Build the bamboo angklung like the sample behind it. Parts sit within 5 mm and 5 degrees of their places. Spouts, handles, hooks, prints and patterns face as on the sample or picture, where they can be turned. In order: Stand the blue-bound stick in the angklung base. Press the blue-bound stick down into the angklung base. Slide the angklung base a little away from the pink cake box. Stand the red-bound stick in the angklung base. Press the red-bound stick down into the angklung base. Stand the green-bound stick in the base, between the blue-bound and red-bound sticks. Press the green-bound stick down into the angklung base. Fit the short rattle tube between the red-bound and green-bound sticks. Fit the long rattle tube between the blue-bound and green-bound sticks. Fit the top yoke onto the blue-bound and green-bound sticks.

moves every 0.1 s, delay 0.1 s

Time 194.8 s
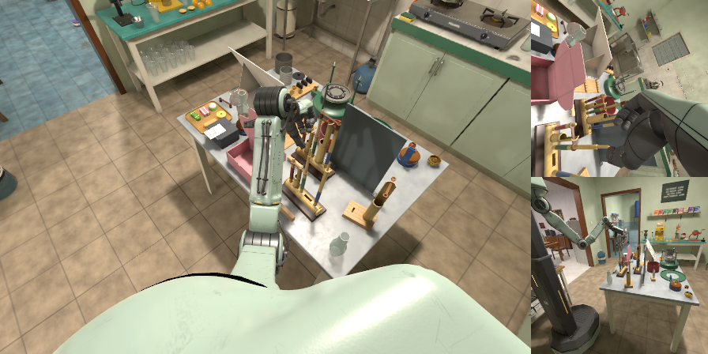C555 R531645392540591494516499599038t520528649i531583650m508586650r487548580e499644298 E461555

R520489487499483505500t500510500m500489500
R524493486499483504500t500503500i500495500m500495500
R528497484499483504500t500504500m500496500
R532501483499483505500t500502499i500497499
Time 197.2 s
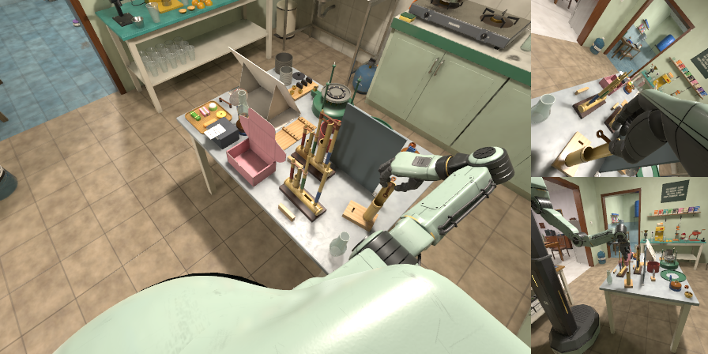C555 R600667360505598518418493557018t520537649i531574650m508575650r487548580e556624287 E461555

hold
hold
R500505499
R501511499
R501513500
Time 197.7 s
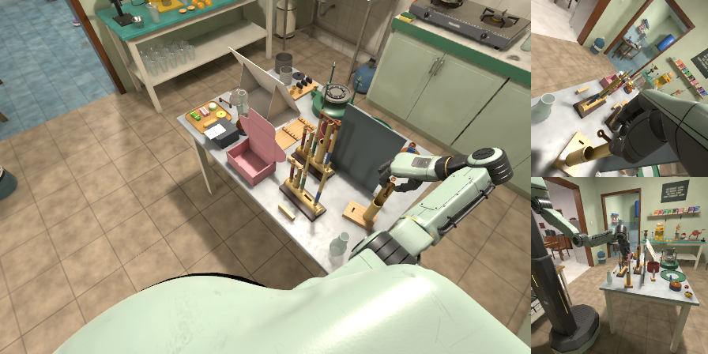C555 R600669360505598518418493557018t520537649i531575650m508575650r487548580e556624286 E461555

R501512502
R500511502
R500509502
R500506501
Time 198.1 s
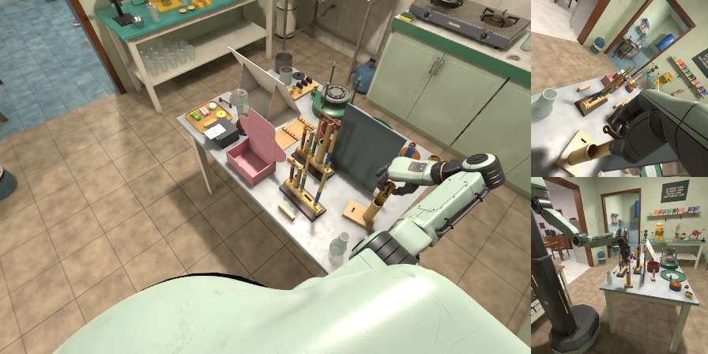C555 R600674361504598518418493557018t520537649i531574650m508575650r487548580e556624287 E461555

hold
hold
Rt500502500i500498500m500499500
Rt500505500i500494500m500495500
